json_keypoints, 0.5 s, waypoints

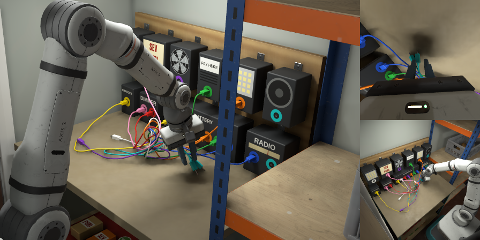R 561 50 48, 33 2 -94, -88 38 -30, 20. Camera -289 -744 667, 65 64 -40, 71 -70 4
{"arm": {"points": [521.5, 47.7, 161.1, 578.9, 42.4, 54.0, 543.6, 57.6, 41.9]}}

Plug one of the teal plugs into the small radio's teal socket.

{"arm": {"points": [532.6, 46.3, 140.1, 590.2, 41.1, 33.0, 554.8, 56.3, 20.9]}}
